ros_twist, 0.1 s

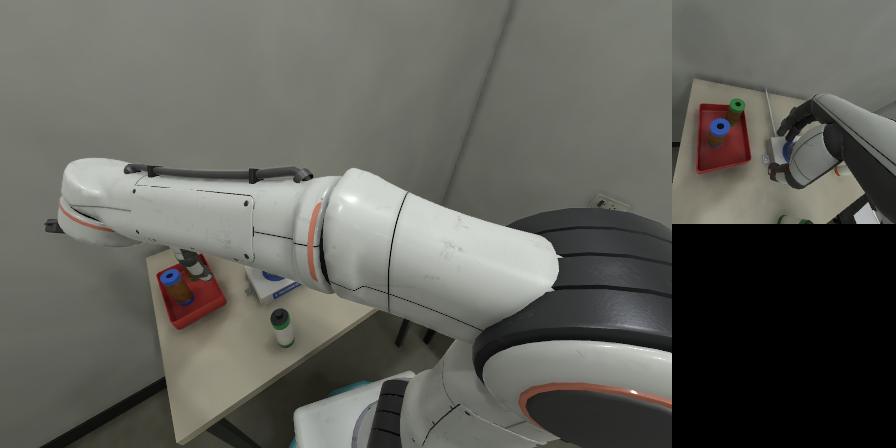R 443 292 182, 1 2 -100, 96 -29 0, 56, tips 21 28 177, 34 105 178, 9 105 178, -14 57 94, -30 55 85. Camera 21 134 609, 72 -21 -67, -28 -96 0

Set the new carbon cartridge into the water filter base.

twist: {linear: {x: -0.149, y: -0.129, z: -0.002}, angular: {x: 0.00, y: -0.01, z: -0.66}}
gripper: {position: 0.055}
thumb: {thumb_x: 0.000, thumb_y: 0.000, thumb_z: 0.000}
index: {index_x: 0.000, index_y: 0.000, index_z: 0.000}
middle: {middle_x: 0.000, middle_y: 0.000, middle_z: 0.000}
ring: {ring_x: 0.000, ring_y: 0.000, ring_z: 0.000}
little: {little_x: 0.000, little_y: 0.000, little_z: 0.000}
